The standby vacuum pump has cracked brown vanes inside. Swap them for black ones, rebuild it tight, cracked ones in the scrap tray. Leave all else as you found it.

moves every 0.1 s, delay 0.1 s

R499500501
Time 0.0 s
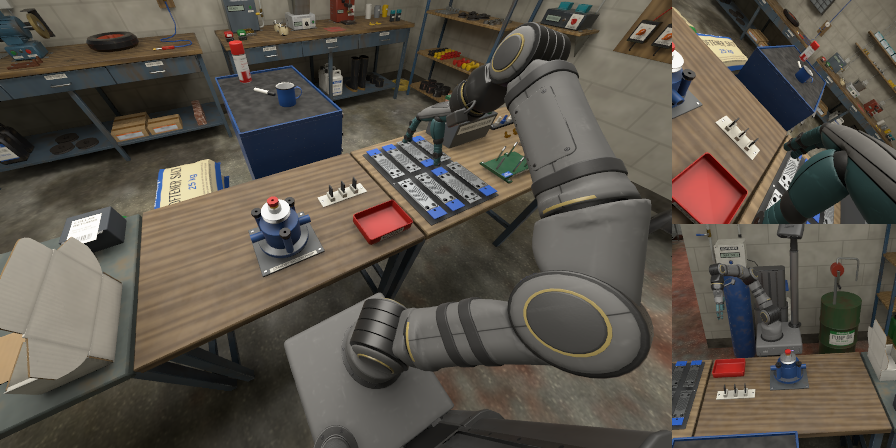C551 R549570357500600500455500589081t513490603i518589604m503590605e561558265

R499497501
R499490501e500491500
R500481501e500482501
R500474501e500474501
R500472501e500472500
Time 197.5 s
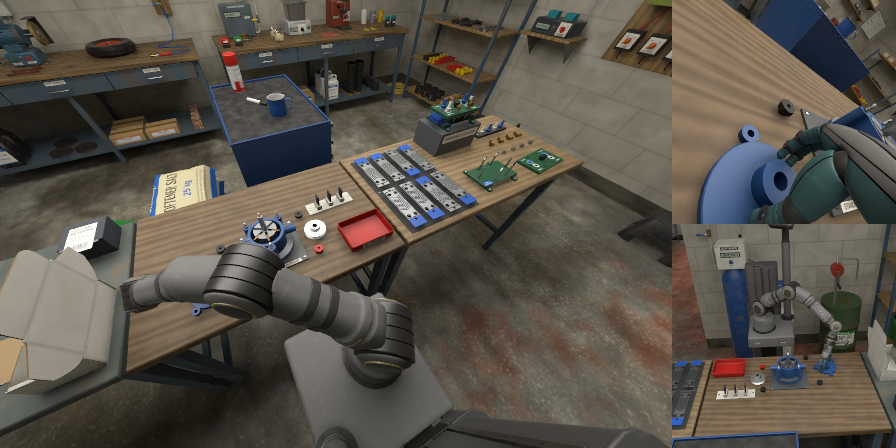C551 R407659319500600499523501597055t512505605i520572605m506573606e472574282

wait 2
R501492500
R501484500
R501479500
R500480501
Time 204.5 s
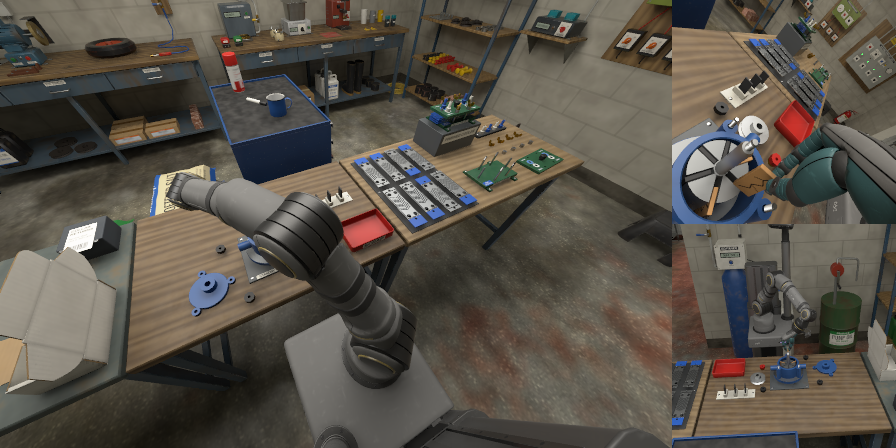C551 R451624346499600500590501544000t513533605i514546605m505537553e491557289

hold
hold
hold
R509494504
R519489508
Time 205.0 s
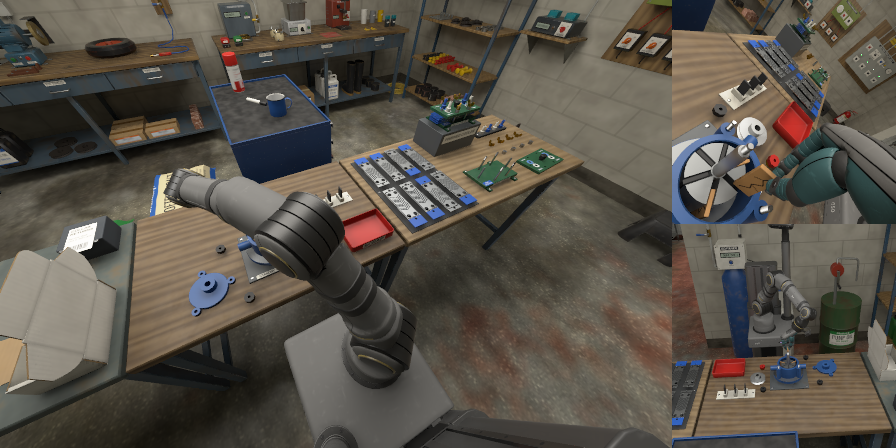C551 R451623346499600500590501544000t513533605i514546605m505537553e492557289

R538492516
R554499522
R566509527499500503500
R572516529497499507500
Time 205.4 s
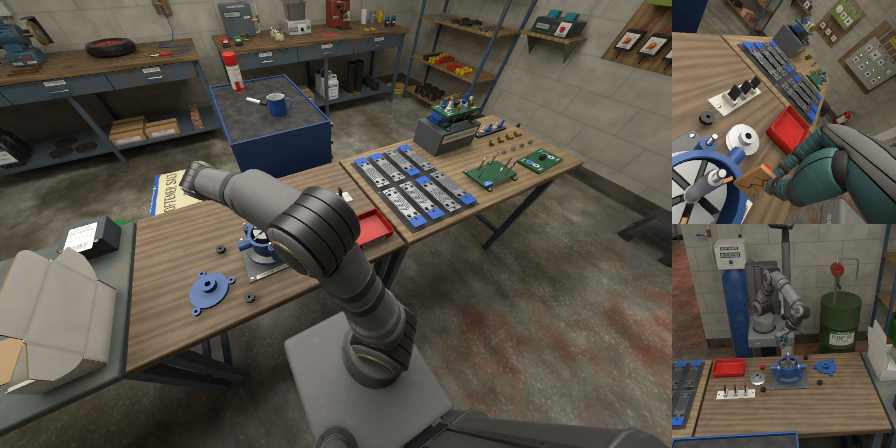C551 R458621349499600500590501544000t513533605i514546605m505537553e497553289

R574521530494500513500
R575524530491500518500
R575526530488500524500
R575527530486500528500t502510497i501491497m500501499
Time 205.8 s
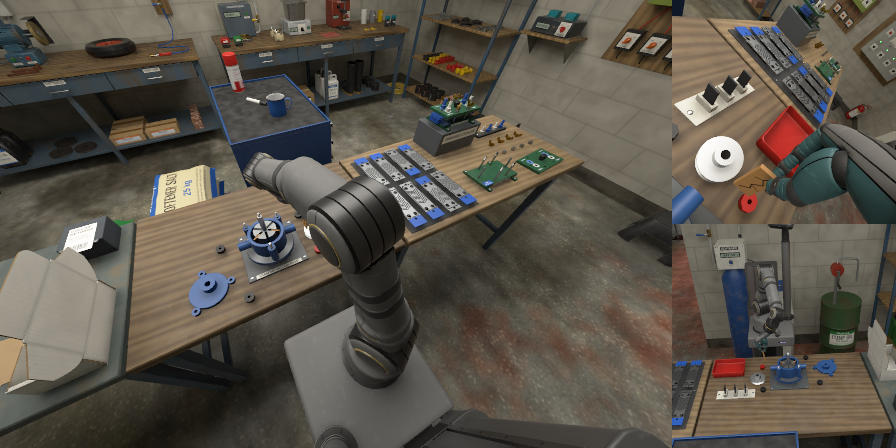C551 R483627359488599494589514544000t513533605i514546605m505537553e509549288

R575528530485500532500
R574529531484500534500
R570529530485500535500
R563527527486500534500
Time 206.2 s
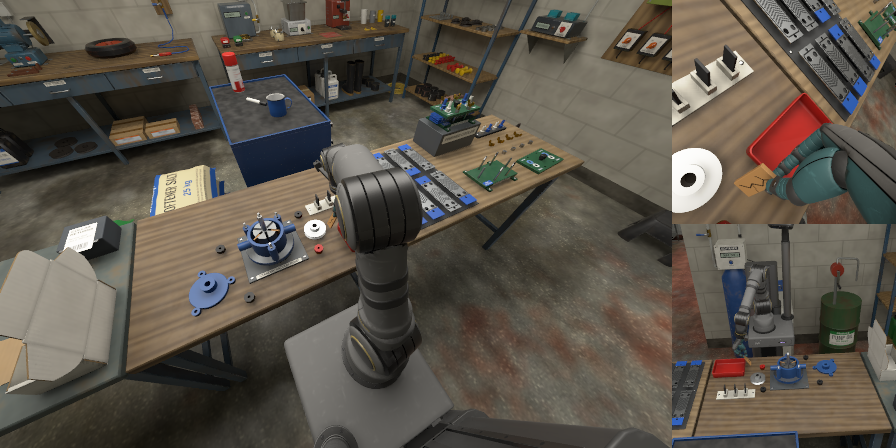C551 R506636368456587477578550537000t513534605i514547606m505538553e515550296

R550522521489500528500
R536516515492500522500
R520510508
hold
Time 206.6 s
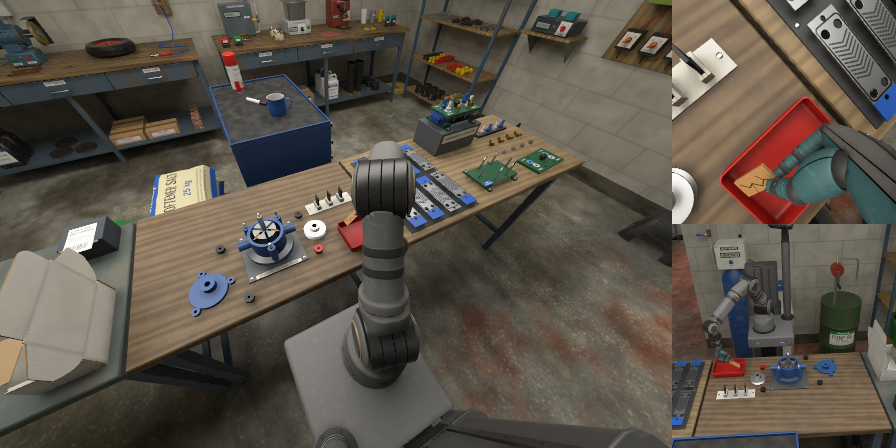C551 R523643375431563466557577528000t513534605i514547606m505538553e521559313

R503501501499500502500
hold
hold
hold
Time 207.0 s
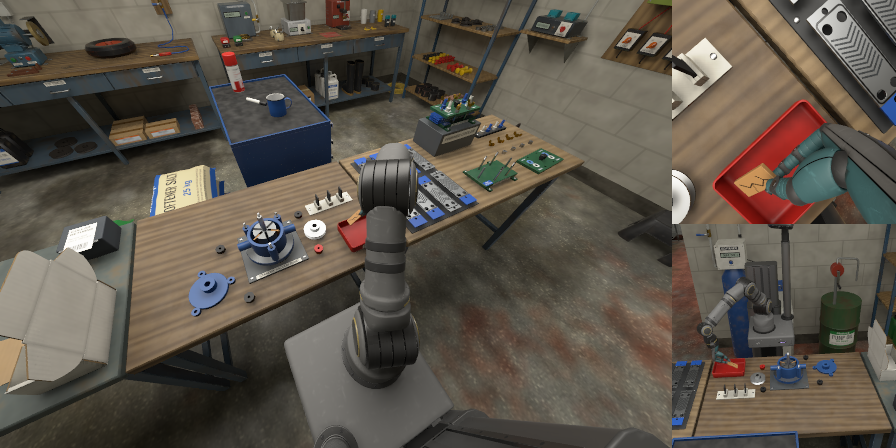C551 R525644376427559465553581526000t513534605i514547606m505538553e523562317

R500508500
R499516500
R500523500
R500525500
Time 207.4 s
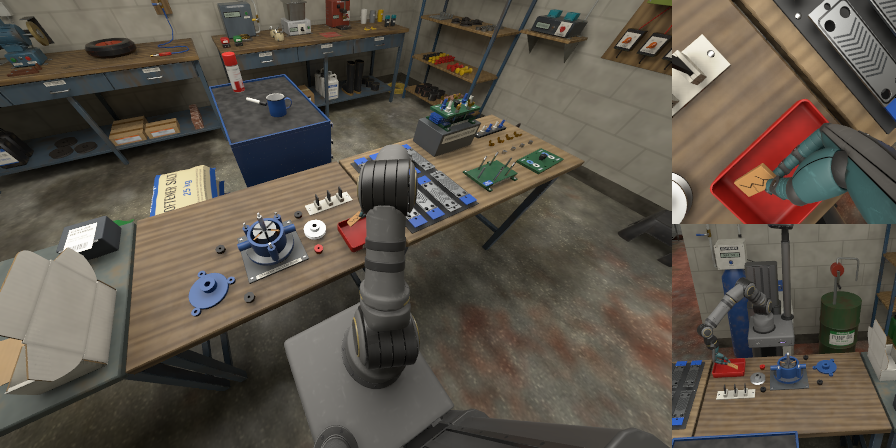C551 R525647376427559464553581526000t513534605i514547606m505538553e523562317

R500522500
R500517500t501507497i501492497
R500511500t500502499i500497499
R500506500t500499500i500501500
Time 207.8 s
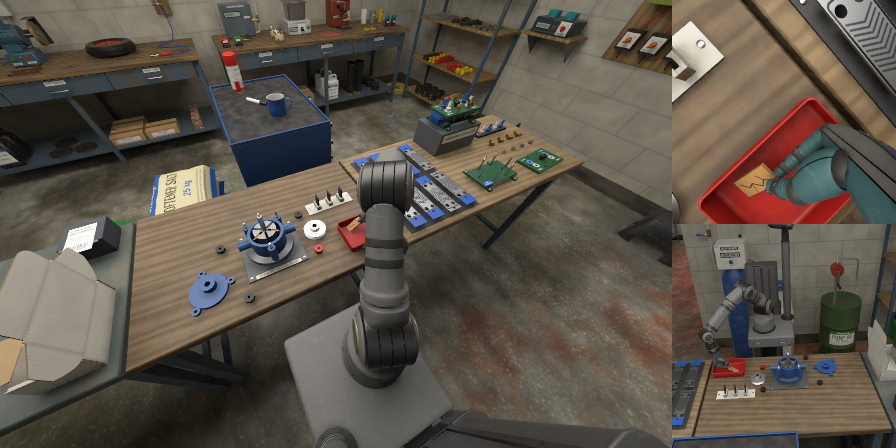C551 R525654376427559464553581526000t513533605i513546606m505538553e523565320

Rt500499500i500502500
Rt500499500i500502500
Rt500498500i500502500
Rt500494500i499505500m500500501
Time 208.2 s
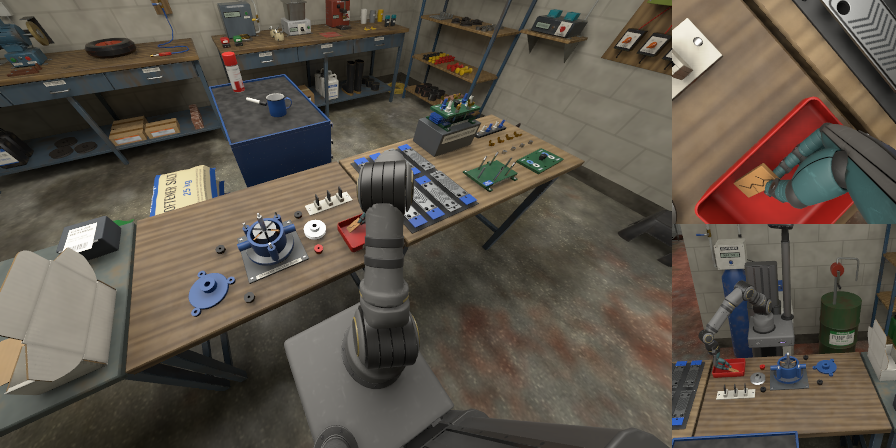C551 R525655376427559465553581526000t513532605i513549606m505538553e523565321

Rt500493500i499506500m500500502
Rt500495500i499504500m500499506
Rm500497505
Rm500499506
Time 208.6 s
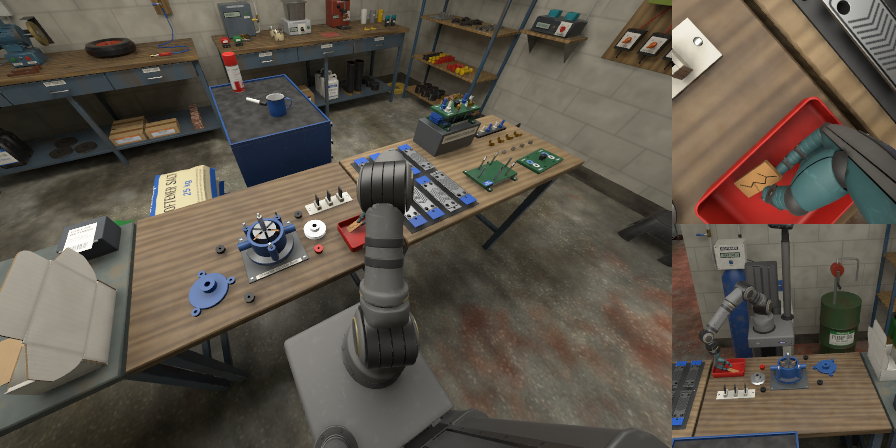C551 R525655376427559465553581526008t513526605i513554606m505537556e523565321

R503497502m500501503
R508493504m500501503
R503487508503500494500
R491481511507500484500m500500502
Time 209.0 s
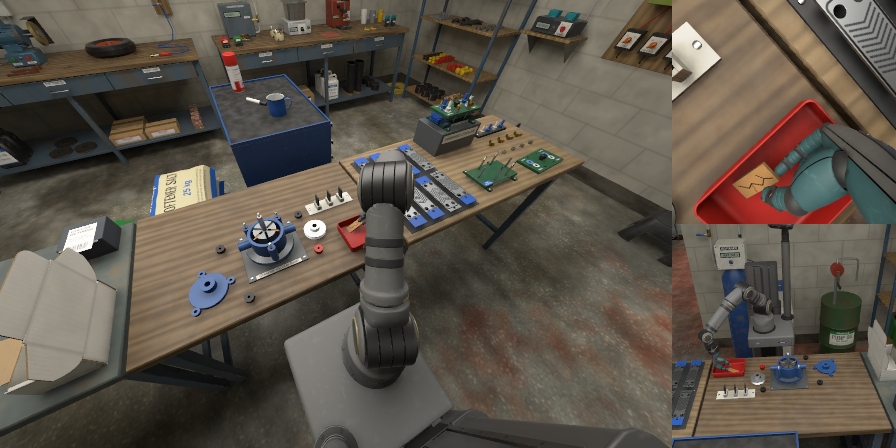C551 R526654377427559465553581526008t513525605i513554606m505537561e524565321

R470478517514500469500
R449478524522499454500
R432480531526499447500
R422483536528499448500
